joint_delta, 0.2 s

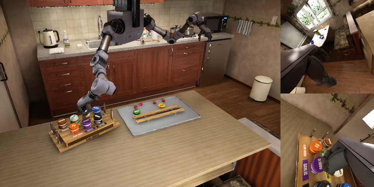R joints 22 50 51 12 -102 114, 306 -775 972, -1 0 -100, -82 -58 0, 0, tips 31 52 87, 20 47 125, 5 45 78, -11 40 75, -27 39 73. L joints 35 44 109 45 -101 14, 539 459 1214, 0 0 -100, -100 -1 0, 66, tips 15 -6 125, 24 -88 125, 5 -87 126, -11 -40 66, -27 -38 59. Torso joints 789. Base. Camera 1164 -1396 1673, -52 71 -48, 81 59 1

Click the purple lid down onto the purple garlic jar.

Rt492494495i500499500m500499496r500500492l500499491 L501500500500499500500t500500500i500499500m500500499r500500499l500500500 B500500500
